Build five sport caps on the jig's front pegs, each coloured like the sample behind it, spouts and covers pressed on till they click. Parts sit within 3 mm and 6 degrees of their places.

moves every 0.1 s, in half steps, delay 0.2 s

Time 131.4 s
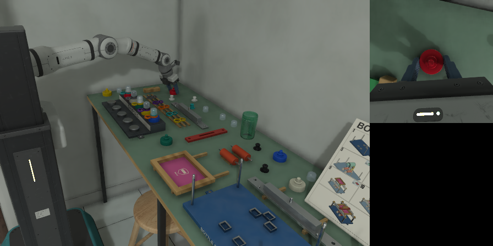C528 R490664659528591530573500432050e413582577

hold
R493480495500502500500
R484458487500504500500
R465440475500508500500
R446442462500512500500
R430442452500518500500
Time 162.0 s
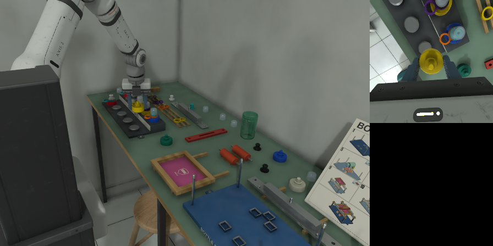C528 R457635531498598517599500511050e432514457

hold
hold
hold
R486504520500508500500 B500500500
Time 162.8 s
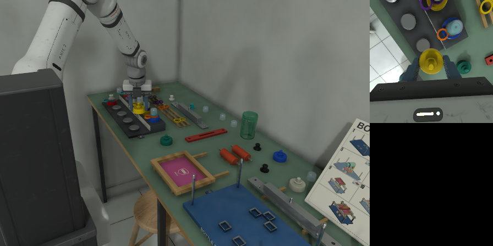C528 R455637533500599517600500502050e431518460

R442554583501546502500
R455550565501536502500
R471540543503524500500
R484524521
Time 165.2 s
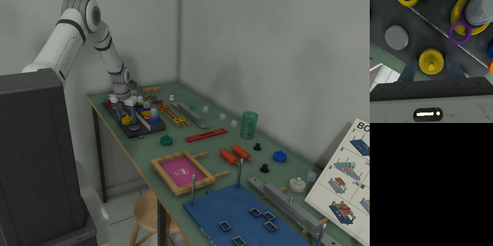C528 R440662553506599516594500465060e424537479

R502454499500502500500
R517424489500506500506
R543406471500512500500
R573408453500516500500
R594424438500518500500
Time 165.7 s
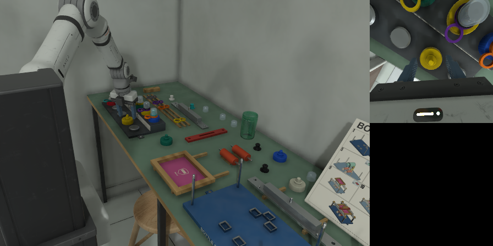C528 R442651551507599516593500463066e425529472

R605444432500520500500
R611458426500520500500
R612468425500520500500
R615476422500522500500
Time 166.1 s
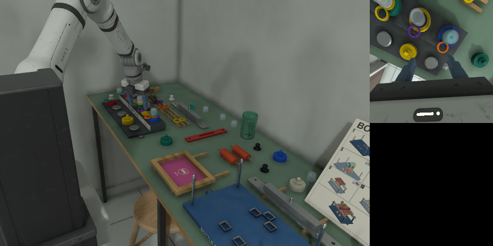C528 R461636539508598515587500451066e433519460

R615482422497524500500
R617486424499524498500
R617490424499524498500
R617492424500526500500
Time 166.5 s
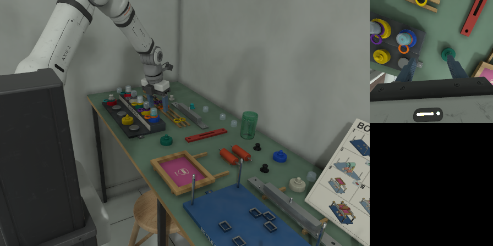C528 R484632523510599514578500438066e443515451

R617496424500526500500
R617500424499526498500
R617502424499526498500
R615504422499526498500
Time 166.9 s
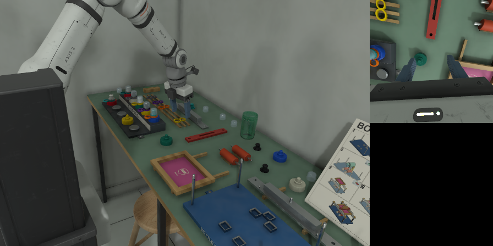C528 R508631507512599512566501425066e453516444

R617506424500526500500
R617506424500526500500
R617510424499526498500
R617512424499526498500
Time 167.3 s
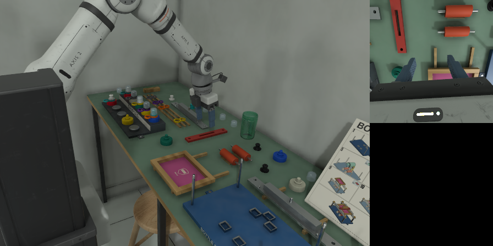C528 R532631491514599509551501414066e465520438

R617516424499526498500
R617518424500524500500
R615522425500522500500
R615524425499522498500
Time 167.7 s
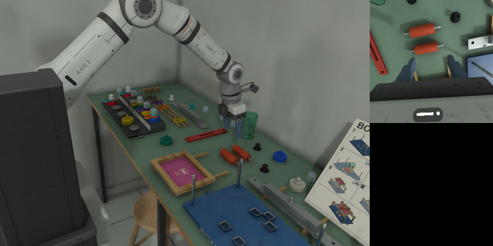C528 R555634475516599506535500406066e478529433

R616528427500522497500
R615532428500520497500
R611540429499518498500
R606548433499516498500
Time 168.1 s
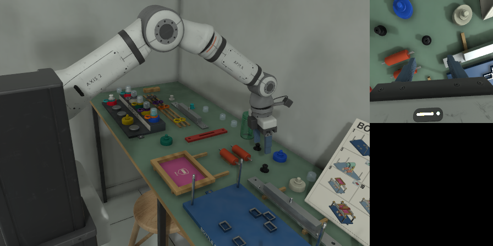C528 R578639459516599504520500402066e492543427

R589554447500514500500
R559554465502510499500
R531540484500506497500
R512518495
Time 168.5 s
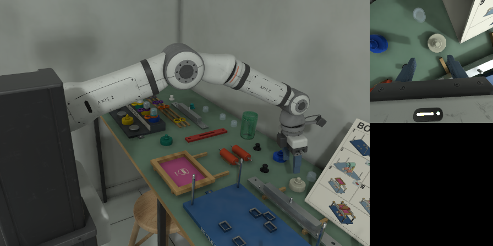C528 R598649446516599502509500400066e503566422

hold
hold
hold
R504520502
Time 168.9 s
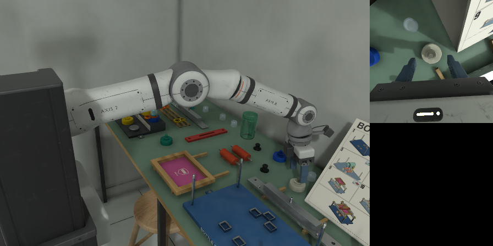C528 R600653445517598501508500400066e504569422

R510542502
R510558502
R507552502500500500481
R503534500
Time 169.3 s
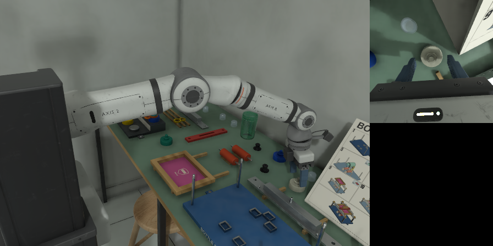C528 R602660445517598501508500400066e505576422

R503516500
R500504500
hold
hold
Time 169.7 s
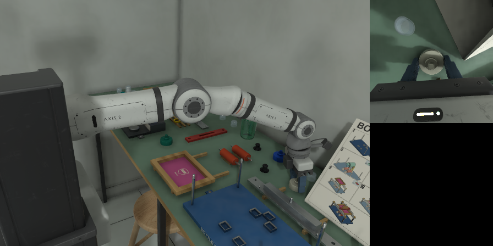C528 R602664445517598501508500400050e506580422

hold
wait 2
R493474504
R481448511
R455428533500498500500
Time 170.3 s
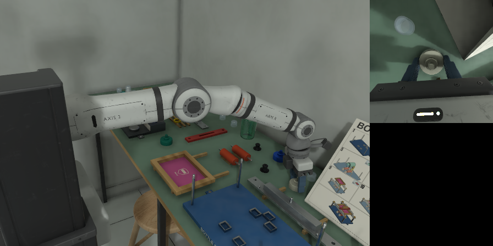C528 R602664445517599501508500400050e505578422

R425432554500496500500
R405438571500494500500
R396446576500494500500
R396456578500494503500
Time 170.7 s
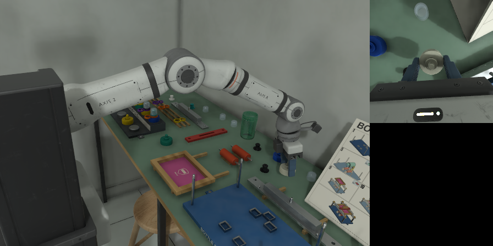C528 R589650455518598502510500401050e498555427

R394462580500494503500
R393466581498492501500
R393468581500492500500
R394470583501492502500
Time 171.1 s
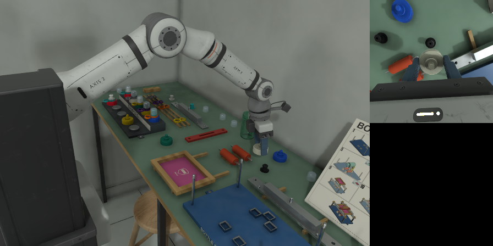C528 R568642472517598502515500401050e485538434

R394472583501494502500
R393474581500492500500
R391476582500492500500
R393478584501492502500
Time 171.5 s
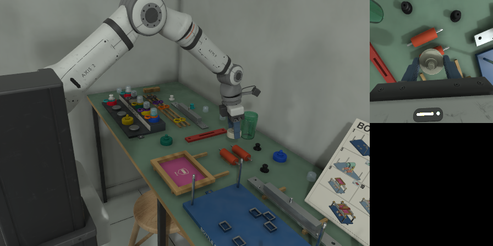C528 R546636489517598503520500402050e472528441

R393480584500492503500
R394482583500492503500
R393482584500492500500
R393484584500492500500
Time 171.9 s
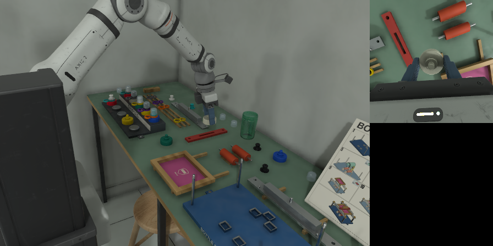C528 R525632506517599504525500403050e460523448

R393486584500490500500
R393488584501490502500
R393490584501492502500
R394492585501492502500
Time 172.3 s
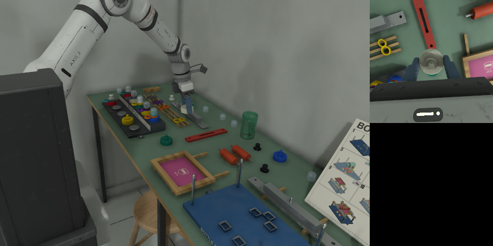C528 R503629523517598505531499405050e449521455

R394494585500492500500
R393496584500492500500
R391500585501492502500
R393502587501492502500
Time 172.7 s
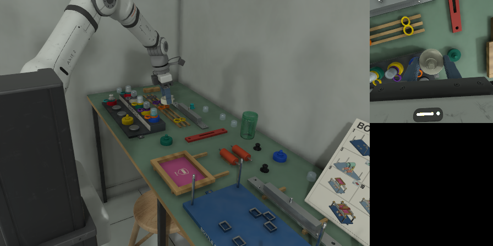C528 R481628541517598506536499407050e439523463

R394504585500492500500
R393508584500492500500
R393512584501492502500
R393518584501492502500
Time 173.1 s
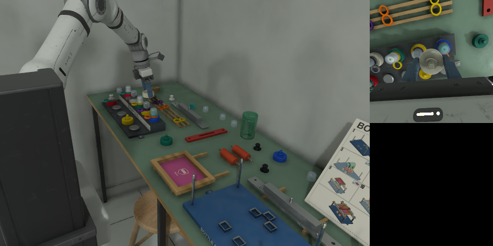C528 R459628558516598507541499409050e429530473

R396524584500494500500
R397534583500494500500
R400546580501494502500
R409564572501494502500
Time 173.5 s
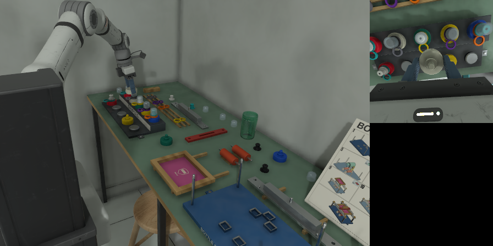C528 R438633576516599507546499411050e419545484

R423576561502494499500
R450578540
R476564521
R495536507501498502500
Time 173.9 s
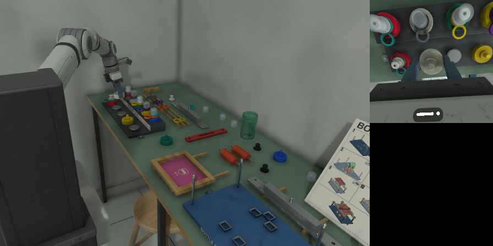C528 R422647588516598508549499413050e411566493

hold
hold
hold
hold
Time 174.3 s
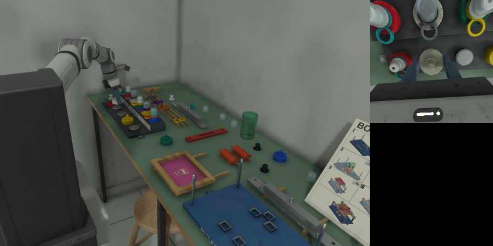C528 R421652589515599508550500413050e411570494

R500500500
R497506497
R489520493
R488530492
R493532495
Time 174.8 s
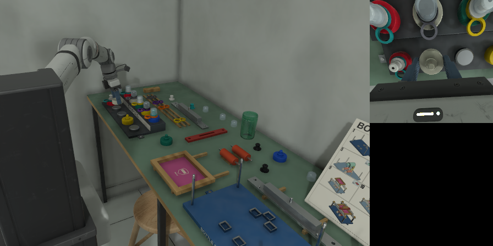C528 R420654589515599508550500413050e410570494

R499528498
R500524500
R500520500500500500497
R498522501
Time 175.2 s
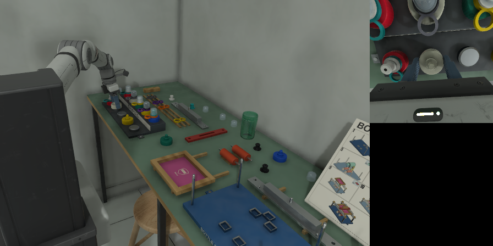C528 R420659588515598508550500413050e410572494

R500514500
R498506501
hold
hold
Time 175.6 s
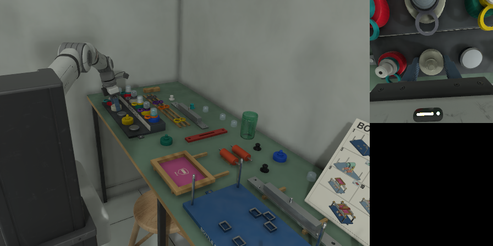C528 R420662588515598508550499413050e410574495

hold
R500498500
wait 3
R500500500500500500510
R500500500500500500509
hold
hold
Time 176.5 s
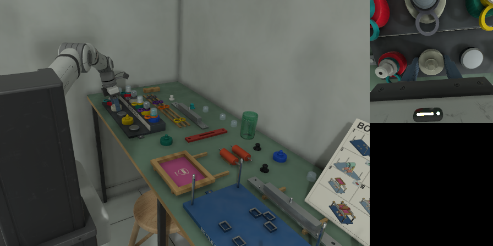C528 R419662588515599508550500413051e410574495

R500494500
R502468499
R507438496500500500506
R530412482502502499500
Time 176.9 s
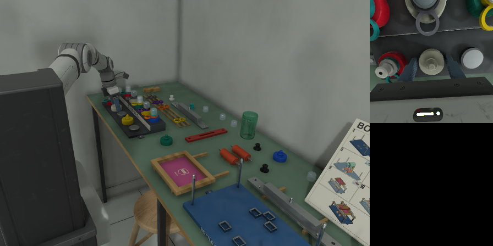C528 R419661588515599508550500413060e410573495

R557404465
R583412450503500497500
R601430440502500496500
R610450435
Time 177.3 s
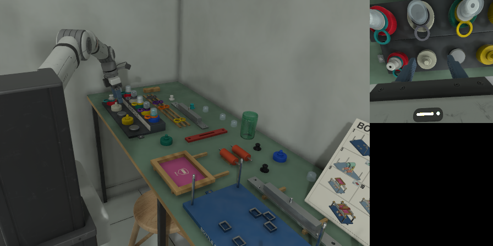C528 R427644584516598509549500413066e415553489

R614460434500502497500
R619470433502502496500
R617474431502502496500
R617480431502502496500
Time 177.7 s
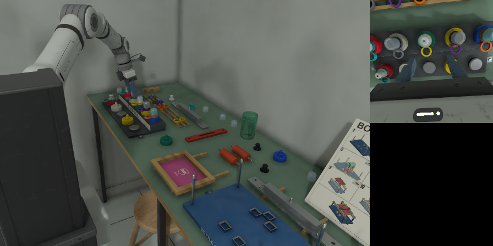C528 R449634570518598510548500413066e425538479

R619484433502502496500
R620488431500502494500
R620492431500500494500
R620494431503500495500
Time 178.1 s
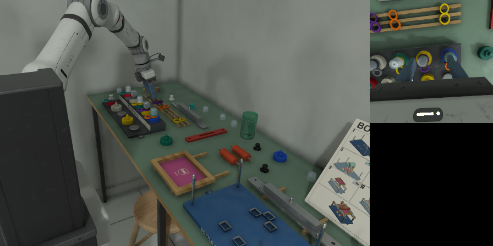C528 R474630556521597512548501412066e436529470

R620498431503502495500
R620500431
R619502433500502494500
R620504434502502493500
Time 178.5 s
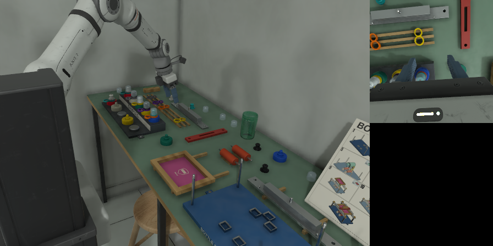C528 R498629542525596514547500412066e447526462

R619504433
R622508433502502496500
R622510433503502495500
R620514434503502495500
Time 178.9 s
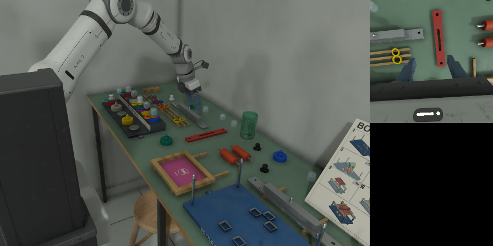C528 R522630528528595514546500411066e458527456

R620514434503502495500
R620518434500502494500
R620518434500502494500
R619522436502502496500
